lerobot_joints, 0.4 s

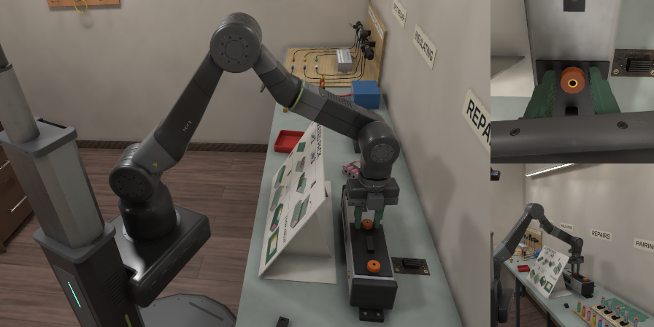R joints 64 48 70 0 62 -93, 254 -553 116, 0 0 -100, 48 -88 0, 34. Torso joints 443. Base. Camera -488 -692 787, 70 45 -56, 51 -86 -6
{"j1.pos": 64.2, "j2.pos": 47.5, "j3.pos": 69.9, "j4.pos": -0.2, "j5.pos": 62.4, "j6.pos": -92.6, "grip.pos": 31, "t1.pos": 443.1, "forward.pos": 0.0, "left.pos": 0.0, "turn_left.pos": 0.0}

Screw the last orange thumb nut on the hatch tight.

{"j1.pos": 64.3, "j2.pos": 47.6, "j3.pos": 69.7, "j4.pos": -0.1, "j5.pos": 62.6, "j6.pos": -130.5, "grip.pos": 0, "t1.pos": 443.2, "forward.pos": 0.1, "left.pos": 0.0, "turn_left.pos": 0.0}
